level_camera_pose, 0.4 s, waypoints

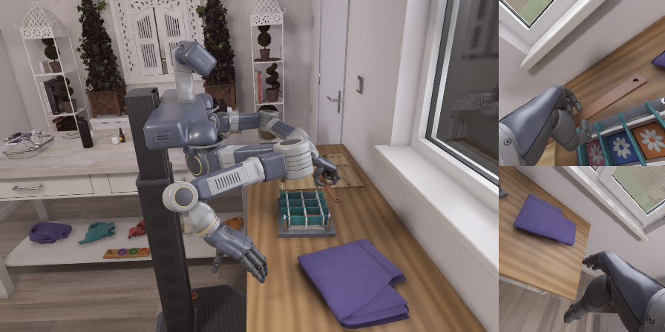R -56 553 649, 0 100 0, 99 0 -14, 96, tips 15 -12 123, 21 106 124, 4 106 125, -13 107 122, -28 104 102. L 275 629 1211, 0 100 -1, -99 0 -10, 9, tips 18 -30 107, 18 -62 108, 6 -44 65, -10 -43 58, -22 -41 53. Base. Camera 755, -2 40 92, 100 5 0
R486638412500600500599500486096t500500500i500500500m500500500r500500500l500500500 L569657553500600499401500490009t500500500i500500500m500500500r500500500l500500500 B500500500

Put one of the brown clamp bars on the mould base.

L566663546500600499400500504000t500496497i501505498m500500499
